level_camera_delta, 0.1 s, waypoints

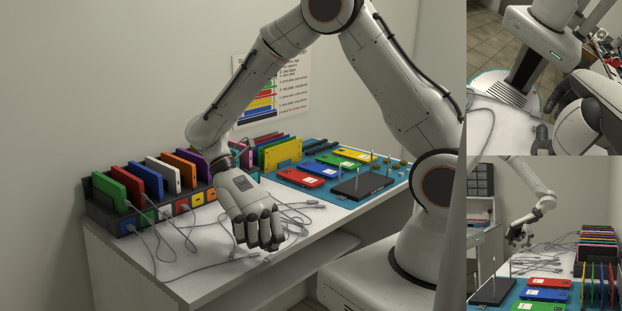R 52 544 886, 9 100 0, 59 -5 -81, 12, tips 24 43 155, 25 90 157, 9 62 105, -14 57 94, -30 55 85. Base. Camera 572, -1 34 94, 100 2 0

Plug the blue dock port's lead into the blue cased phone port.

R536504504498478501499t499501500i500500500m500500499r500500500l500500498 B501499500
